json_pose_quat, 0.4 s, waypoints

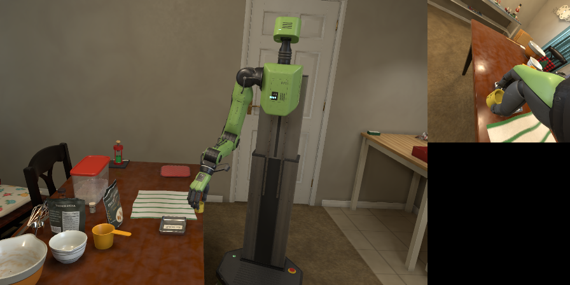R 491 -239 105, 0 0 -100, 97 -23 0, 33, tips 15 23 124, 21 71 125, 4 71 125, -13 66 122. Base. Camera 1741 195 773, -92 -29 -28, -31 95 6
{"arm": {"position": [0.491, -0.239, 0.105], "rotation": [0.001, 0.785, 0.620, 0.000], "gripper": 0.033, "thumb": [0.015, 0.023, 0.124], "index": [0.021, 0.071, 0.125], "middle": [0.004, 0.071, 0.125], "ring": [-0.013, 0.066, 0.122]}, "base": [0.000, 0.000, 0.000]}

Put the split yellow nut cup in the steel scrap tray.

{"arm": {"position": [0.490, -0.238, 0.105], "rotation": [0.000, 0.784, 0.620, 0.001], "gripper": 0.018, "thumb": [0.018, 0.039, 0.120], "index": [0.021, 0.061, 0.123], "middle": [0.004, 0.065, 0.123]}, "base": [0.065, -0.003, -0.111]}
